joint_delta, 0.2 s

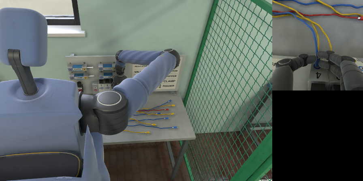R joints 82 41 -108 85 -62 -9 43, 847 -314 118, 12 0 -99, -1 100 0, 2, tips 0 -14 159, 15 8 162, -15 14 161. Torso joints 914. Base. Camera -428 -253 1289, 73 -11 -68, -11 -99 5

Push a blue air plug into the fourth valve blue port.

R500492502480501507492498t500518488i500483488m500483490 B500500500
